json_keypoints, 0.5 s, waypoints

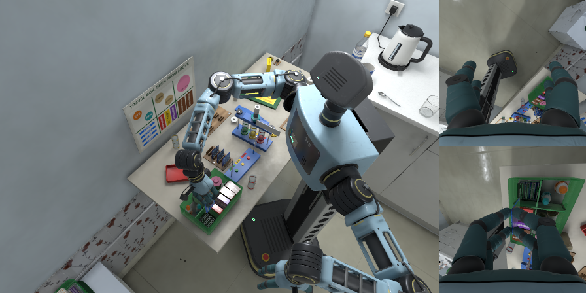R 462 51 177, -23 27 -94, 58 -73 -35, 0, tips 19 -9 131, 19 6 131, -19 7 131, -19 -8 130. L 323 401 318, 0 -1 -100, 94 -34 0, 112, tips 19 66 131, 19 -66 131, -19 -66 131, -19 66 131. Base. Camera 546 508 1190, -15 -55 -82, -97 24 1
{"right": {"points": [489.6, 19.0, 288.8, 455.9, 58.2, 180.1, 467.5, 43.6, 173.0], "thumb": [18.5, -8.8, 130.8], "index": [18.6, 6.2, 130.7], "middle": [-18.6, 6.5, 130.6], "ring": [-18.6, -8.1, 130.5]}, "left": {"points": [323.3, 401.8, 438.4, 384.7, 378.0, 318.4, 261.0, 423.4, 318.4], "thumb": [18.6, 66.1, 131.0], "index": [18.6, -66.1, 131.0], "middle": [-18.6, -66.1, 131.0], "ring": [-18.6, 66.1, 131.0]}, "base": [0.0, 0.0, 0.000]}

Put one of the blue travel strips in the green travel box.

{"right": {"points": [491.4, 50.8, 267.0, 458.3, 91.8, 158.8, 469.9, 77.3, 151.5], "thumb": [18.5, -4.8, 129.2], "index": [18.6, -0.7, 127.6], "middle": [-18.6, -0.3, 127.8], "ring": [-18.6, -1.1, 127.7]}, "left": {"points": [323.0, 400.1, 438.7, 384.2, 377.1, 318.5, 260.6, 422.5, 319.0]}, "base": [0.1, 0.1, 0.000]}
